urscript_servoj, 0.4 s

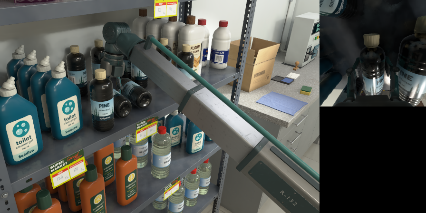R joints -3 114 209 209 10 -110 20, 863 86 1299, 5 17 -98, -22 -96 -17, 56. Torso joints 680. Base. Camera 107 663 1756, 59 -66 -46, -74 -68 3
servoj([-0.0605, 1.9859, 0.209, 0.209, 0.1734, -1.9192, 0.3544])
rq_move(105)
set_torso([0.680])
set_base([0.000, 0.000, 0.0000])

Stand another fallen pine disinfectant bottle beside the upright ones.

servoj([-0.0906, 2.0482, 0.180, 0.180, 0.0600, -1.6564, 0.3061])
rq_move(131)
